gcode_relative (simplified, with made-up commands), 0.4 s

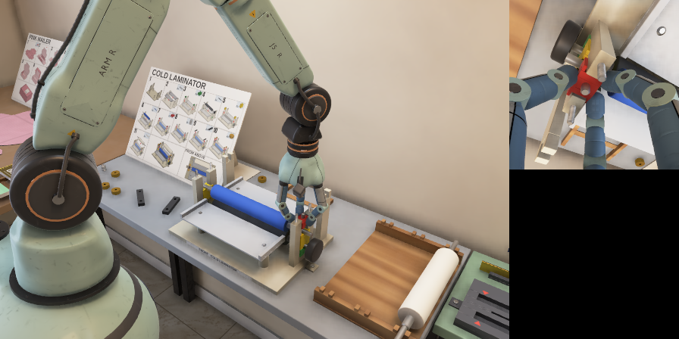R 363 -186 126, 0 -1 -100, -1 100 -1, 19, tips 0 -24 148, 12 8 148, -12 8 148. Base. Camera -254 -571 644, 67 55 -49, 63 -77 0

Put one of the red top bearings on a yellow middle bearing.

G91 G1 X-0.1 Y-1.3 Z-13.5 A0.0 B0.0 C0.0 S4.5
